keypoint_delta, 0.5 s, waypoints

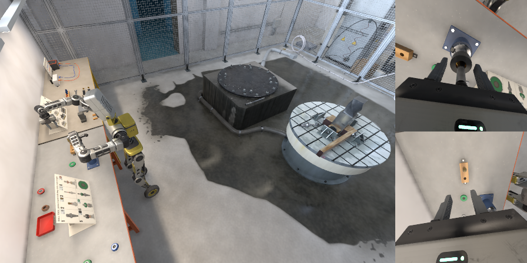R -1320 1222 1189, 0 100 0, 83 0 55, 44. L -1036 1365 1032, 0 100 0, 67 0 -75, 62. Base. Camera 1570, 1 73 68, 100 -1 0

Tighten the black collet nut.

R500499500 L501500501522500586475499412 B500500500
